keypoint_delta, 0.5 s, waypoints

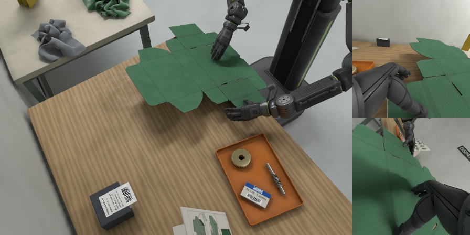R 139 1081 954, -41 90 -18, -24 -29 -93, 81, tips 12 -10 102, 17 89 104, 3 90 105, -11 90 102, -24 88 86. L 188 1053 643, -44 64 63, 85 9 52, 81, tips 14 7 104, 17 -88 105, 3 -90 105, -11 -90 102, -24 -88 86. Base. Camera 1872, -5 87 49, 100 6 0

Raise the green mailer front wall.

R498502500499498489502501505t504504501i500500500m500500500r500500500l500500500 L499501500500500500500499500t497499500i500499500m500500500 B500500500
